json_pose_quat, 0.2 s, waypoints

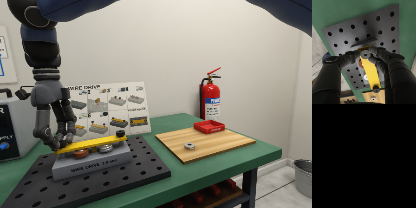R 755 -486 98, 0 0 -100, 17 -99 0, 22, tips 0 -21 176, 15 22 178, -15 24 179. Base. Camera 408 -115 266, 14 -97 -18, -99 -13 -6
{"arm": {"position": [0.755, -0.486, 0.098], "rotation": [0.002, 0.996, 0.086, 0.001], "gripper": 0.022, "thumb": [0.000, -0.021, 0.176], "index": [0.015, 0.022, 0.178], "middle": [-0.015, 0.024, 0.179]}, "base": [0.000, 0.000, 0.000]}

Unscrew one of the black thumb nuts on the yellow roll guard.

{"arm": {"position": [0.757, -0.487, 0.099], "rotation": [-0.003, 0.992, -0.129, -0.001], "gripper": 0.029, "thumb": [0.000, -0.027, 0.176], "index": [0.015, 0.027, 0.178], "middle": [-0.015, 0.028, 0.178]}}
